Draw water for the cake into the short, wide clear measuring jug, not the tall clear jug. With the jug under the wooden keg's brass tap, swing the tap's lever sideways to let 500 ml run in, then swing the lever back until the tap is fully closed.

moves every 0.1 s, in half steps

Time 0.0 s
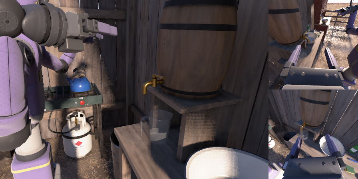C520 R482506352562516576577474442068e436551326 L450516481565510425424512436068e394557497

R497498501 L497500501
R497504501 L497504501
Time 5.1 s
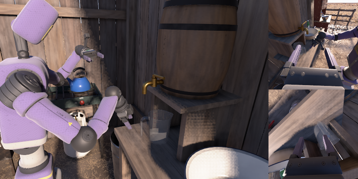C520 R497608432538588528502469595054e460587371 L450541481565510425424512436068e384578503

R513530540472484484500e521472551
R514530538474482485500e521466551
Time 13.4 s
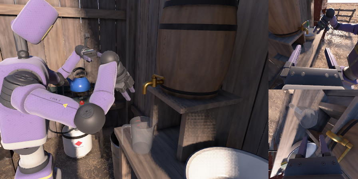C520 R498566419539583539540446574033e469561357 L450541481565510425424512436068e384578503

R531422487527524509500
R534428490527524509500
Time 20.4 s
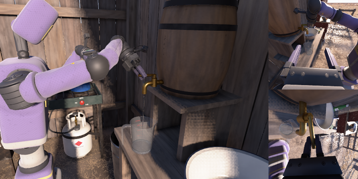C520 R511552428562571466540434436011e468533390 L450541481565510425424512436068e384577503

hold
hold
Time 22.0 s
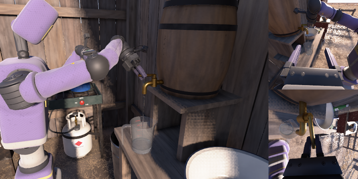C520 R511552428562571466540434436011e468533390 L450541481565510425424512436068e384577503

hold
hold
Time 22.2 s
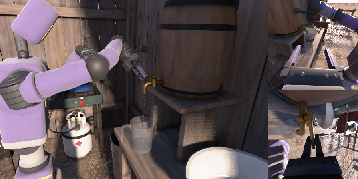C520 R511552428562571466540434436011e468533390 L450541481565510425424512436068e384577503

hold
hold
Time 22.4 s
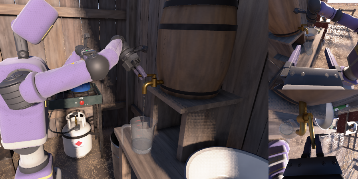C520 R511552428562571466540434436011e468533390 L450541481565510425424512436068e384577503

hold
hold
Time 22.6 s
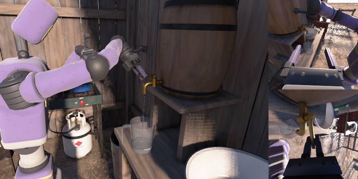C520 R511552428562571466540434436011e468533390 L450541481565510425424512436068e384577503

hold
hold
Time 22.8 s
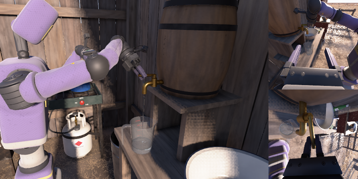C520 R511552428562571466540434436011e468533390 L450541481565510425424512436068e384577503

hold
hold
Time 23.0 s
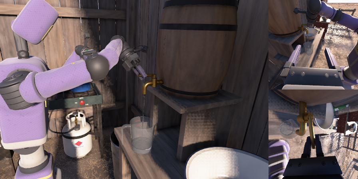C520 R511552428562571466540434436011e468533390 L450541481565510425424512436068e384577503

hold
hold
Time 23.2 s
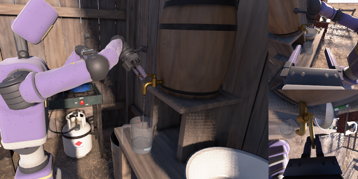C520 R511552428562571466540434436011e468533390 L450541481565510425424512436068e384577503

hold
hold
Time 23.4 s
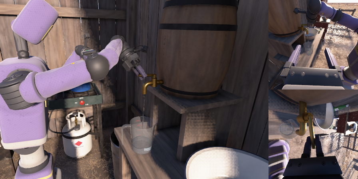C520 R511552428562571466540434436011e468533390 L450541481565510425424512436068e384577503

hold
hold
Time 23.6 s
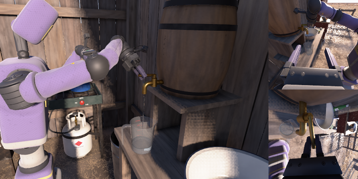C520 R511552428562571466540434436011e468533390 L450541481565510425424512436068e384577503

hold
hold
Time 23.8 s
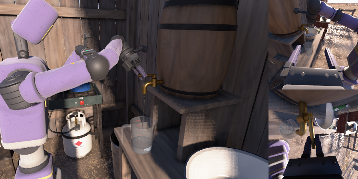C520 R511552428562571466540434436011e468533390 L450541481565510425424512436068e384577503

hold
hold
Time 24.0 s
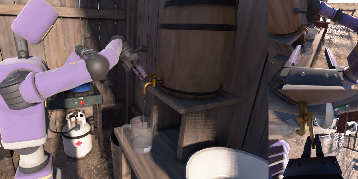C520 R511552428562571466540434436011e468533390 L450541481565510425424512436068e384577503

hold
hold
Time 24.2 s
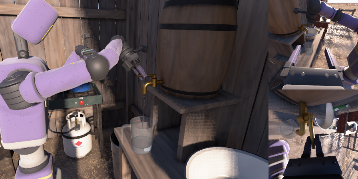C520 R511552428562571466540434436011e468533390 L450541481565510425424512436068e384577503

hold
hold
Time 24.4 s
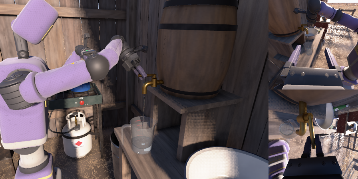C520 R511552428562571466540434436011e468533390 L450541481565510425424512436068e384577503

hold
hold
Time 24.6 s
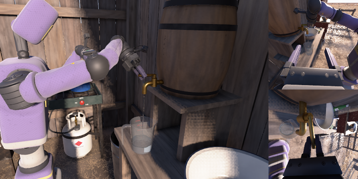C520 R511552428562571466540434436011e468533390 L450541481565510425424512436068e384578503

hold
hold
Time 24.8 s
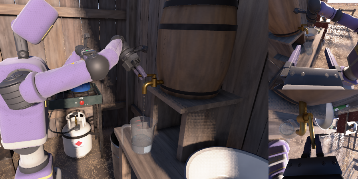C520 R511552428562571466540434436011e468533390 L450541481565510425424512436068e384577503

hold
hold
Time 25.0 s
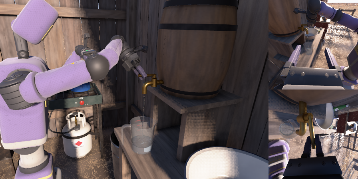C520 R511552428562571466540434436011e468533390 L450541481565510425424512436068e384577503

hold
hold
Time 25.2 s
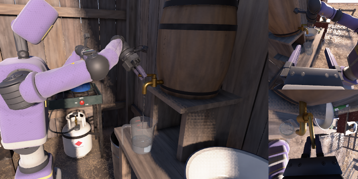C520 R511552428562571466540434436011e468533390 L450541481565510425424512436068e384578503

hold
hold
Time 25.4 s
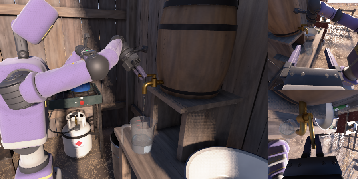C520 R511552428562571466540434436011e468533390 L450541481565510425424512436068e384577503

hold
hold
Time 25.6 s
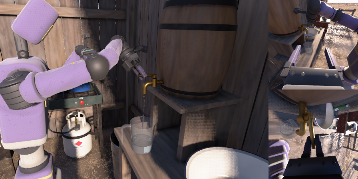C520 R511552428562571466540434436011e468533390 L450541481565510425424512436068e384577503

hold
hold
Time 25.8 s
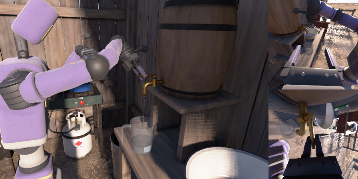C520 R511552428562571466540434436011e468533390 L450541481565510425424512436068e384577503

hold
hold
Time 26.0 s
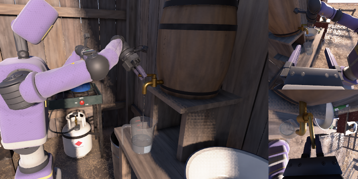C520 R511552428562571466540434436011e468533390 L450541481565510425424512436068e384577503

hold
hold
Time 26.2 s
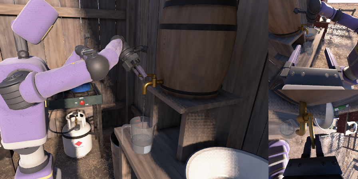C520 R511552428562571466540434436011e468533390 L450541481565510425424512436068e384577503

hold
hold
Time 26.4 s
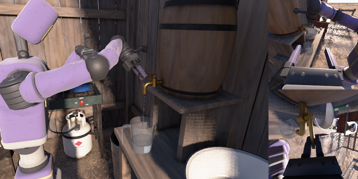C520 R511552428562571466540434436011e468533390 L450541481565510425424512436068e384577503

hold
hold
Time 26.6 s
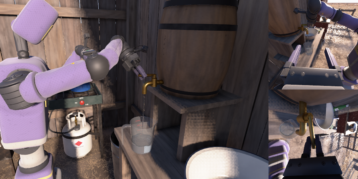C520 R511552428562571466540434436011e468533390 L450541481565510425424512436068e384578503

hold
hold
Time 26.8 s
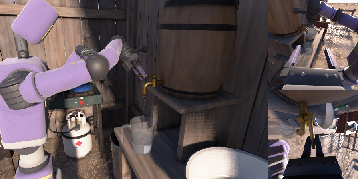C520 R511552428562571466540434436011e468533390 L450541481565510425424512436068e384577503

hold
hold
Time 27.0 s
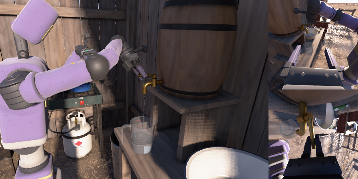C520 R511552428562571466540434436011e468533390 L450541481565510425424512436068e384577503

hold
hold
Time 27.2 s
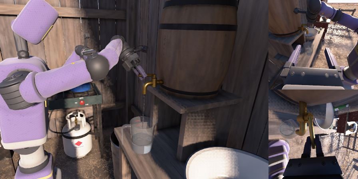C520 R511552428562571466540434436011e468533390 L450541481565510425424512436068e384577503

hold
hold
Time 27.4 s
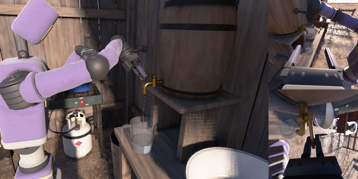C520 R511552428562571466541434436011e468533390 L450541481565510425424512436068e384577503

hold
hold
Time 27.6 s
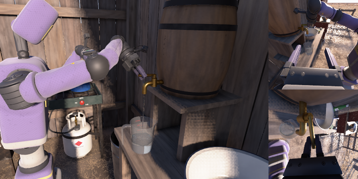C520 R511552428562571466541434436011e468533390 L450541481565510425424512436068e384577503

hold
hold
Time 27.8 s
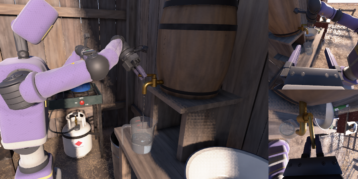C520 R511552428562571466541434436011e468533390 L450541481565510425424512436068e384577503

hold
hold
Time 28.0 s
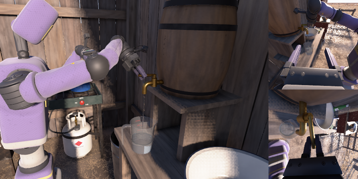C520 R511552428562571466541434436011e468533390 L450541481565510425424512436068e384577503

hold
hold
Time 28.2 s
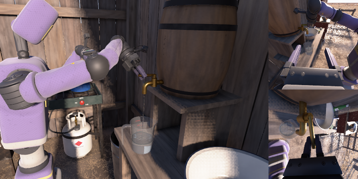C520 R511552428562571466541434436011e468533390 L450541481565510425424512436068e384577503

hold
R501498494502500496500
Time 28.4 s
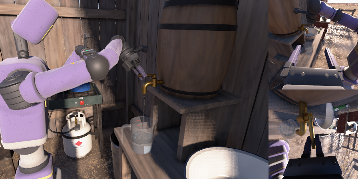C520 R511552428562571466541434436011e468533390 L450541481565510425424512436068e384577503

R504498488502490496500e503494486
R508498484502478496500e505488467
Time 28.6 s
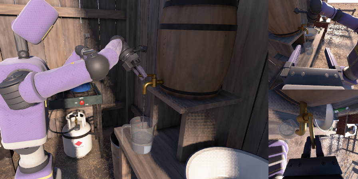C520 R511552427564571470544434439011e468532388 L450541482565510425424512436068e384578503

R513498482502470496500e505484455
R515498483503466499500e505492451
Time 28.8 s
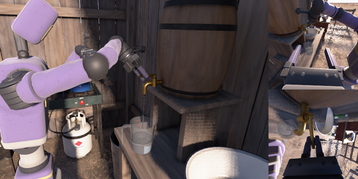C520 R512552426567571476550434444011e469530383 L450541481565510425424512436068e384577503

R515498483503466499500e505502453
R517498484501466498500e505508455
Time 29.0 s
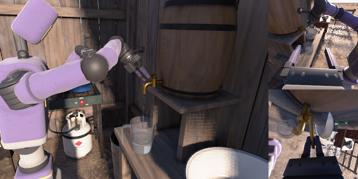C520 R514552425569571486558434451011e469530377 L450541481565510425424512436068e384577503

R518498487501466498500e503508459
R518498487503466499500
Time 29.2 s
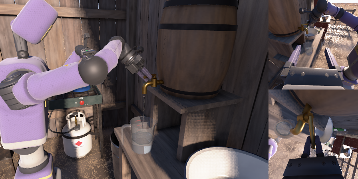C520 R516552423570571498565434462011e470531372 L450541481565510425424512436068e384577503

R519498489503466499500
R521498490504466497500
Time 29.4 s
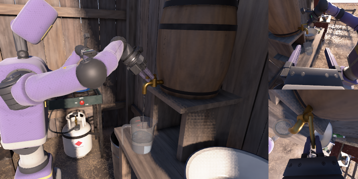C520 R518552423569571508570435472011e470532367 L450541481565510425424512436068e384577503

R520498492504464497500
R521498495504466497500
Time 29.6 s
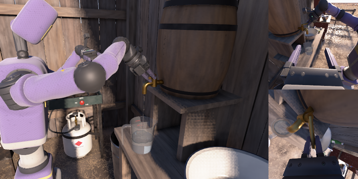C520 R520552422568571518574435482011e470534363 L450541481565510425424512436068e384577503

R518498496504472497500
R513498496504480497500
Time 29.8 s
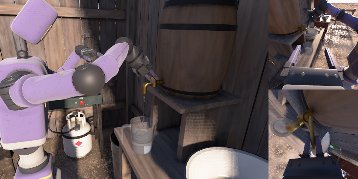C520 R521552422566571524575435489011e469535361 L450541481565510425424512436068e384577503

hold
R504498497503498499500
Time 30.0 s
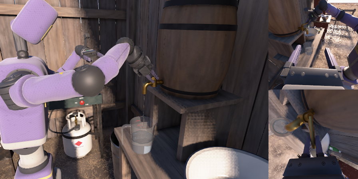C520 R522552422565571527575435492011e469535360 L450541481565510425424512436068e384577503

hold
hold
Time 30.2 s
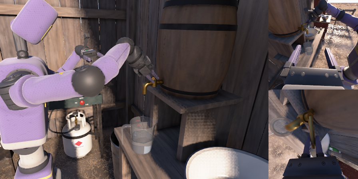C520 R522552422565571527575435493011e469535360 L450541481565510425424512436068e384577503

hold
hold
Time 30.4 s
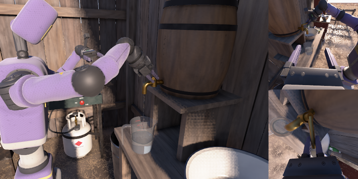C520 R522552422565571527575435493011e469535360 L450541481565510425424512436068e384577503

hold
hold
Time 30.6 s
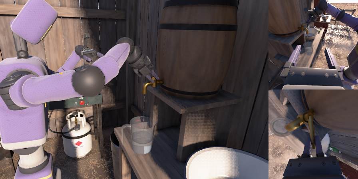C520 R522552422565571527575435493011e469535360 L450541481565510425424512436068e384577503

hold
hold
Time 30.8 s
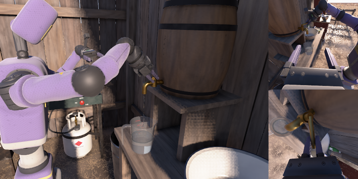C520 R522552422565571527575435493011e469535360 L450541481565510425424512436068e384577503

hold
hold
